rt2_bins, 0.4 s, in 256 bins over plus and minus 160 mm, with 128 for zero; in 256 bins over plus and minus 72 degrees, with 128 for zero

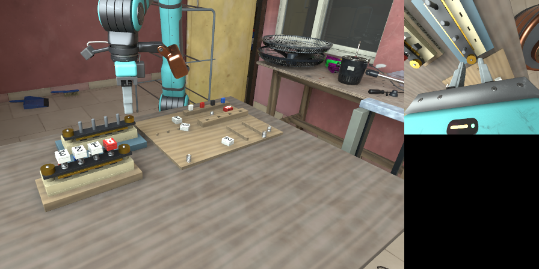R 433 -547 106, 0 -1 -100, -83 56 -1, 29. Camera 1017 -971 402, -55 69 -47, 77 64 5

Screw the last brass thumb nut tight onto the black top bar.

0 128 128 111 128 128 201 187
